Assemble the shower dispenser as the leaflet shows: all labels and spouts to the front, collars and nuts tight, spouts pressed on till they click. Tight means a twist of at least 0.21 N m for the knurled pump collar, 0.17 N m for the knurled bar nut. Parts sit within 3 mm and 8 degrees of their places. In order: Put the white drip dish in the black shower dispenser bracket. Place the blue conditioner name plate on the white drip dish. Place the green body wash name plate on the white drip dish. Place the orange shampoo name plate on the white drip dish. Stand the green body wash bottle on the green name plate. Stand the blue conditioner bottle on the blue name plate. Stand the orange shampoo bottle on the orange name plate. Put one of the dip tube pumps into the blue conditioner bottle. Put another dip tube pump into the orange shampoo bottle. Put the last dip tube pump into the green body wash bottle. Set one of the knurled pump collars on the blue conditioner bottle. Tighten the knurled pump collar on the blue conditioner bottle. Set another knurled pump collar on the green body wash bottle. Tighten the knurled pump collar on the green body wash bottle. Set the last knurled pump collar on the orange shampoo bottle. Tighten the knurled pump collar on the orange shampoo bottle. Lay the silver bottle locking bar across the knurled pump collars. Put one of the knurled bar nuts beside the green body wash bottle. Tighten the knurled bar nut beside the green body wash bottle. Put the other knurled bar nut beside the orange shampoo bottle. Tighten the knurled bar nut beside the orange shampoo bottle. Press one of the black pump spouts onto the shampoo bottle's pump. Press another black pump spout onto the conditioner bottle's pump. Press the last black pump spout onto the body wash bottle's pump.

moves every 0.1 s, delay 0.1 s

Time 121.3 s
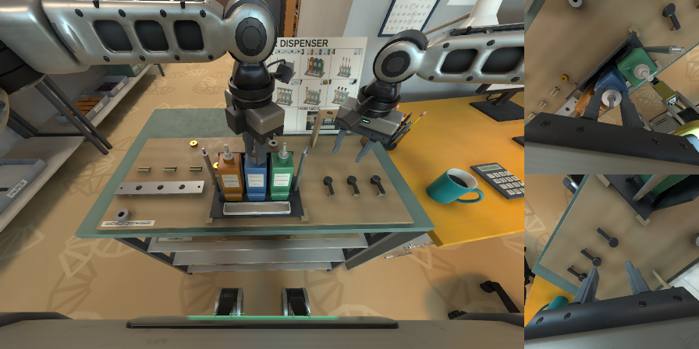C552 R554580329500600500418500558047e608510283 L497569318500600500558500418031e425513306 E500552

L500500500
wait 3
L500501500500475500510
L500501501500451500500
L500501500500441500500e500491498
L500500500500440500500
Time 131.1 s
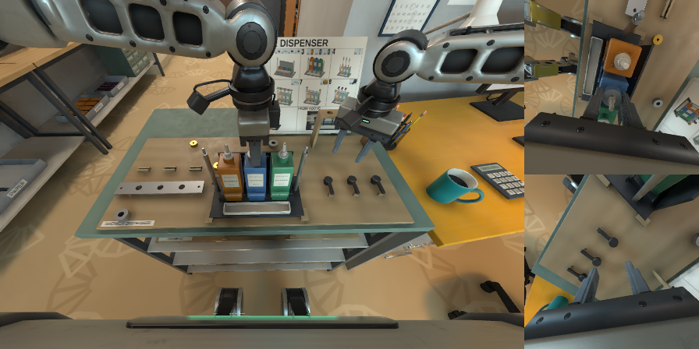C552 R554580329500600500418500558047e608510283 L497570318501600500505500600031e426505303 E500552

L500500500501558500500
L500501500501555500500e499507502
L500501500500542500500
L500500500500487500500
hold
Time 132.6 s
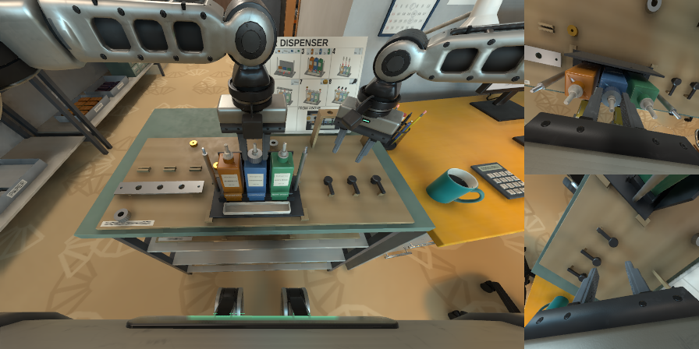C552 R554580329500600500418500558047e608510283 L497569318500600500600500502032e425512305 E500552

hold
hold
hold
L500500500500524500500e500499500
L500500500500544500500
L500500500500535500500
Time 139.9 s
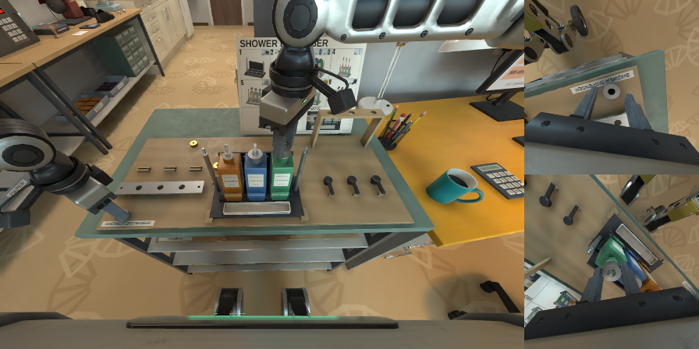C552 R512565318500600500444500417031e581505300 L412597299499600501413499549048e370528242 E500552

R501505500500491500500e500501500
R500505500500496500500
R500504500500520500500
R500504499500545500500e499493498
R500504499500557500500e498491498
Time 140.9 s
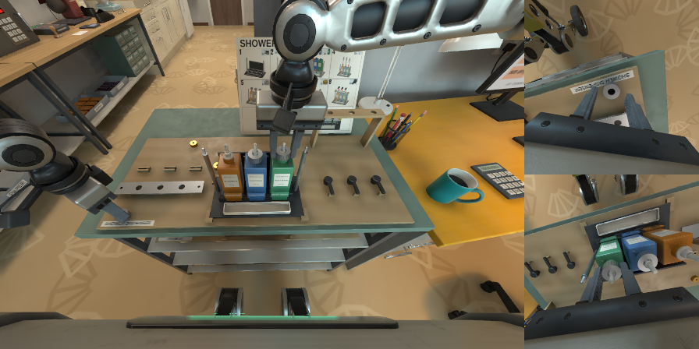C552 R512568318499600501401499511031e581501299 L412597299499600501413499549048e370528242 E500552

R500502500499560501500e496490497
R500502500499561501500
R500501500500561500500e495486495
R500501500500560500500
R500501500500560500500e493486495
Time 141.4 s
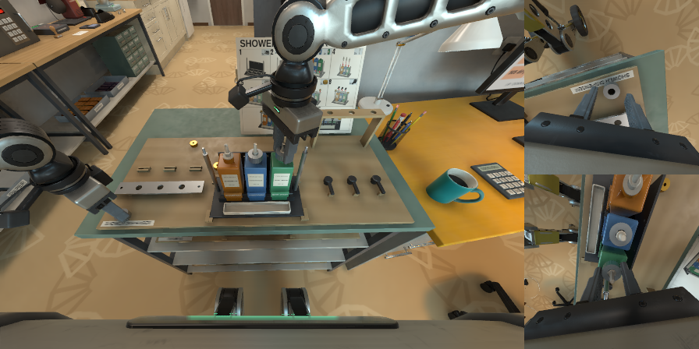C552 R512568318500600501476499597031e578493297 L412597299499600501413499549048e370528242 E500552

R500501500500560500500
R500501500500560501500e491486494
R500501501500560501500
R500501501500560501500e490484492
R500501500500560501500
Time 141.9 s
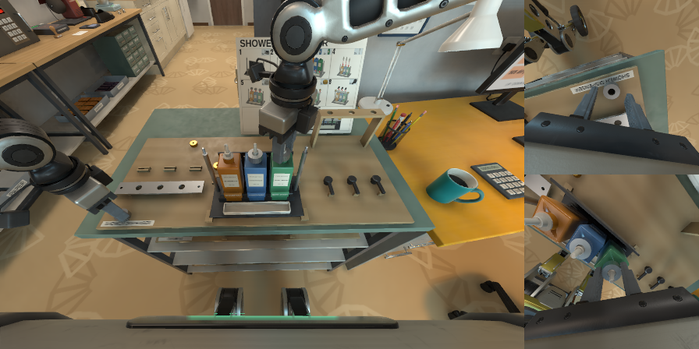C552 R512569318500600501575500566031e574486293 L412597299499600501413499549048e370528242 E500552

R500501500500560500500e488484491
R500501500499560500500
R500501501500560501500e495494496
R500501501500560501500e500499500
R500501500500560501500e502501501
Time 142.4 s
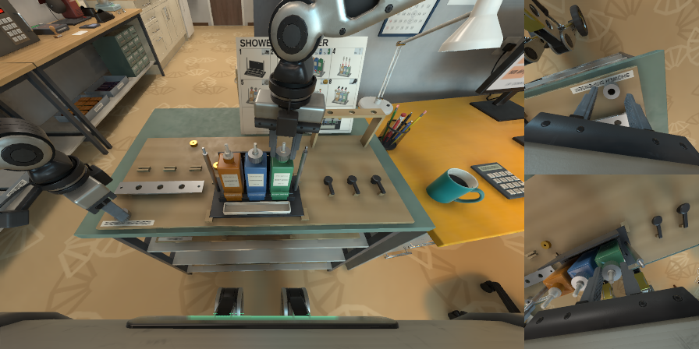C552 R512568318500600501593500463031e570480290 L412597299499600501413499549048e370528242 E500552

R500501500500560501500e503502502
R500501500500560501500e500499499
R500501500500556500500
R500501500501536500500
R500501501501514500500
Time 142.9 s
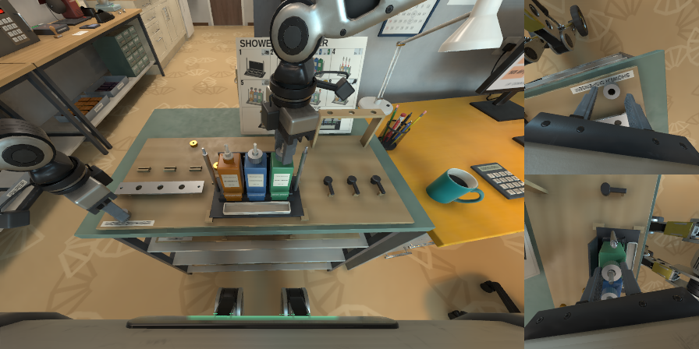C552 R512569318500600500515500401031e568479289 L412597299499600501413499549048e370528242 E500552

hold
hold
R500500500500475500510
R500500500500451500500
R500500501501440500500e513516509
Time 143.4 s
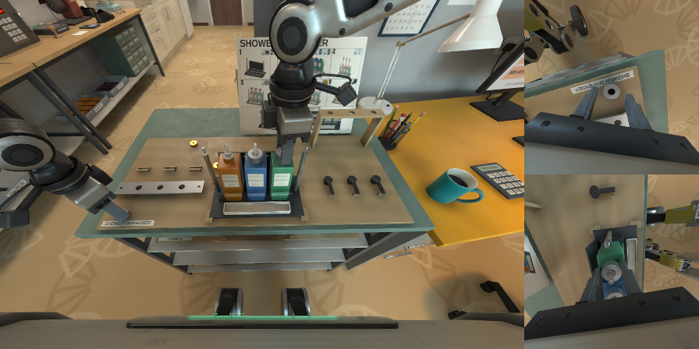C552 R512569318500600500532500405041e571482291 L412597299499600501413499549048e370528242 E500552

R500500500501440500500
R500500500500440500500e510515508
R500500500500440499500
R500500500500440499500
R500500500500440500500e507514506
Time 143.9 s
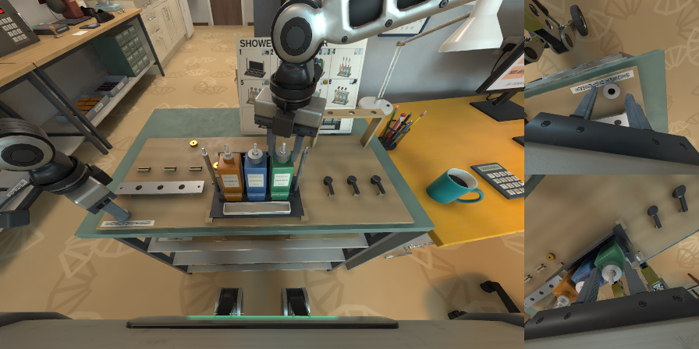C552 R512569318500600501599500486041e576490295 L412597299499600501413499549048e370528241 E500552

R500500500500440500500
R500500500500440500500
R500501500500440499500e505511504
R500501500500440500500
R499500500500440500500
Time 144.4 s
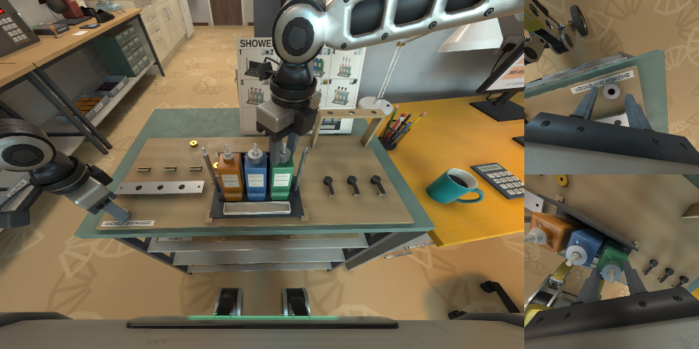C552 R512569318500600500566500575041e579496297 L412597299499600501413499549048e370528241 E500552

R500500500500440499500e503511504
R501500500501440499500
R500500500500440500500e503508502
R500500500500440500500
R500500500500440500500
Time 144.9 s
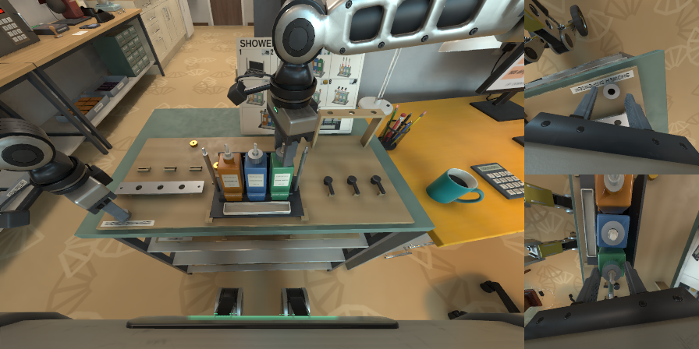C552 R512569318500600500463500593041e581502299 L412597299499600501413499549048e370528242 E500552

R500501500500440500500e501510503
R500500500500440500500
R500500500501440499500
R500500500501440499500e501507502
R500500500500440500500
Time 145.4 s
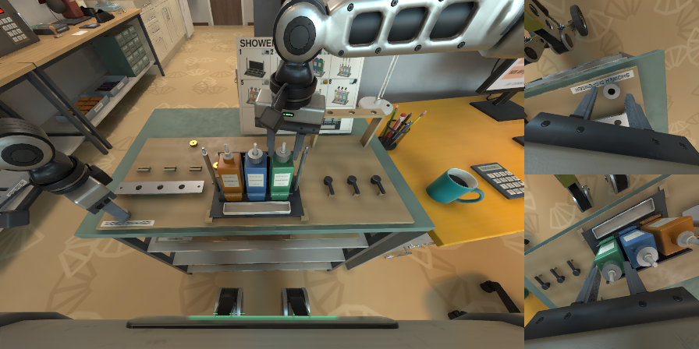C552 R512569318500600501400500498041e582508301 L412597299499600501413499549048e370528242 E500552

R500500500500440500500e501506501
R500501500500440500500
R500500500500444500500
R500500500500465500500
R500500500500491500478
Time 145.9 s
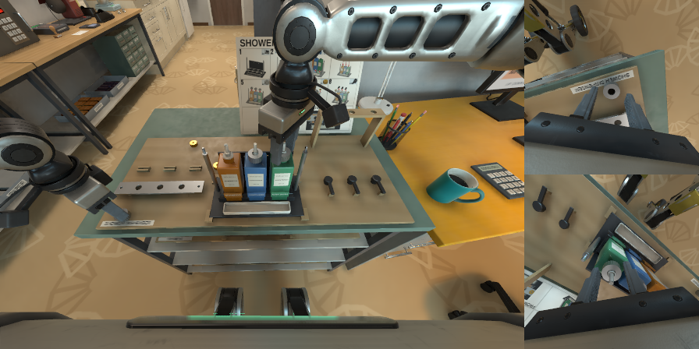C552 R512569318500600500451500413041e582512302 L412597299499600501413499549048e370528241 E500552

R500500500500522500500e499493499
R500500500500546500500
R500501500500558500500
R500501500500560500500e499492498
R500500500500561500500
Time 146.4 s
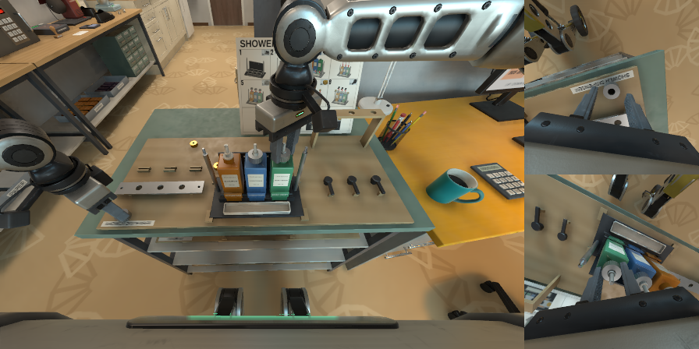C552 R512569318500600501415500448031e582510301 L412597299499600501413499549048e370528242 E500552

R500500500500561500500e499491498
R500501500500560501500
R500501500500560501500e499490497
R500500500500560501500
R500500501500560500500
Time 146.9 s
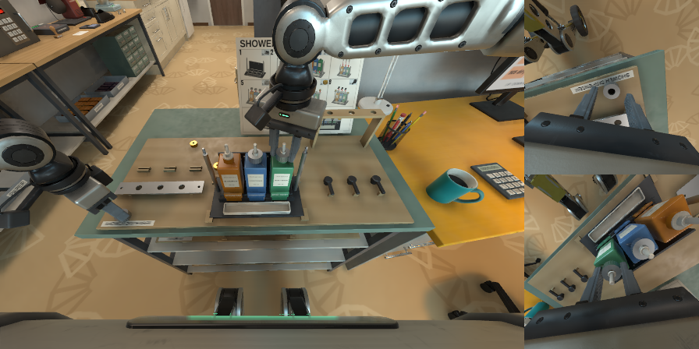C552 R512569318500600501415500553031e581505300 L412597299499600501413499549048e370528242 E500552

R500501500500560500500e497491498
R500501500500560500500
R500500500500560501500e497487496
R500500501500560501500
R500501500500560500500
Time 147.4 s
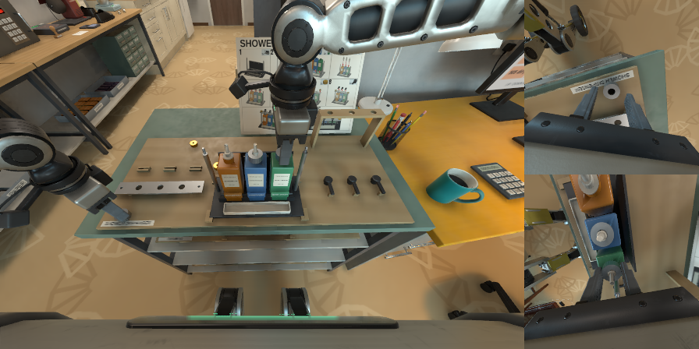C552 R512569318500600500519500598031e580499298 L412597299499600501413499549048e370528242 E500552

R500501500500560500500e495488496
R500500500500560500500
R500500500500561500500e495485494
R500500500500561500500
R500501500501560500500
